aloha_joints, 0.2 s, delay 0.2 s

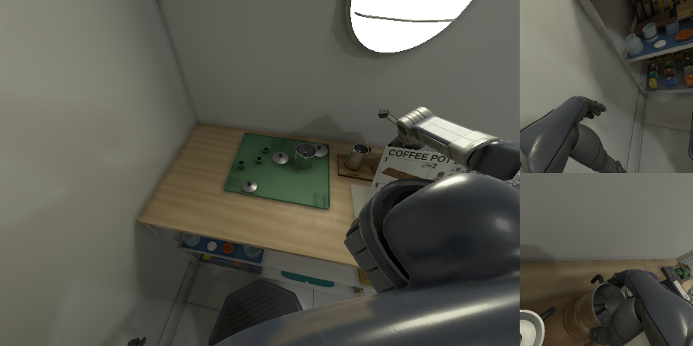R joints 92 89 -111 67 58 -54 76, 341 -726 915, 0 -1 -100, 13 -99 1, 62, tips 16 7 124, 24 85 125, 6 84 125, -10 43 56, -22 42 51. L joints -35 -54 21 76 12 9 20, 140 363 601, 0 0 -100, -100 -10 0, 96, tips 15 12 123, 21 -106 124, 4 -106 125, -13 -107 122, -28 -104 102. Torso joints 605. Base. Camera 98 -31 1459, 55 -25 -80, -41 -91 0
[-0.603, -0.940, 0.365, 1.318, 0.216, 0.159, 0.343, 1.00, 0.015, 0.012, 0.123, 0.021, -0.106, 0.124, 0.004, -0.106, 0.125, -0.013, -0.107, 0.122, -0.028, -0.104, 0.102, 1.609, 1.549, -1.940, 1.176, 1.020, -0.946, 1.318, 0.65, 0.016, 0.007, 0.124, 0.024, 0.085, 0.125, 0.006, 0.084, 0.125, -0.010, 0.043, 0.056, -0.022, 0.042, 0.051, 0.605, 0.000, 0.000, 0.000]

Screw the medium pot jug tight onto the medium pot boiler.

[-0.604, -0.935, 0.366, 1.313, 0.216, 0.161, 0.343, 1.00, 0.015, 0.012, 0.123, 0.021, -0.106, 0.124, 0.004, -0.106, 0.125, -0.013, -0.107, 0.122, -0.028, -0.104, 0.102, 1.534, 1.539, -1.944, 1.120, 1.016, -1.083, 1.517, 0.49, 0.018, 0.053, 0.113, 0.021, 0.059, 0.121, 0.006, 0.060, 0.118, -0.010, 0.044, 0.055, -0.021, 0.042, 0.051, 0.607, 0.000, 0.000, 0.000]
